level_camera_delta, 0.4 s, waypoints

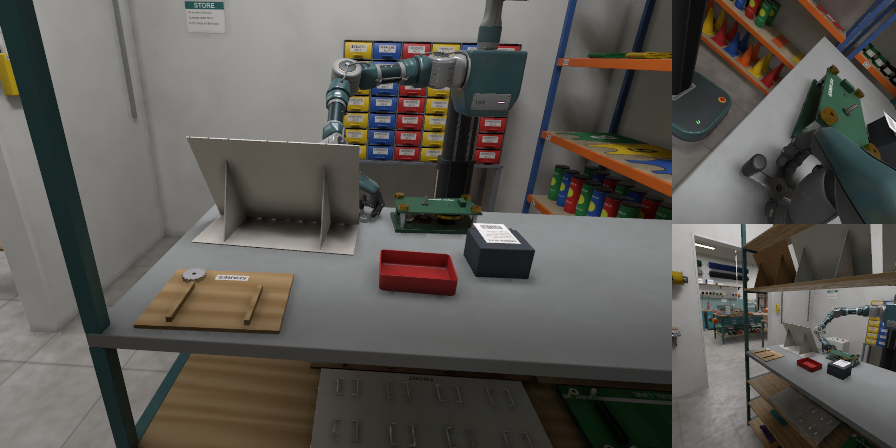R 98 441 1138, -1 100 0, 100 1 0, 39, tips 15 20 124, 24 76 125, 6 73 125, -10 40 62, -22 39 58. Base. Camera 455, 1 39 92, 100 -2 0

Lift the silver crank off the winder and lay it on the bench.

R500495500500500499499t500500500i500498500m500501500r500500503l500501501 B500501500
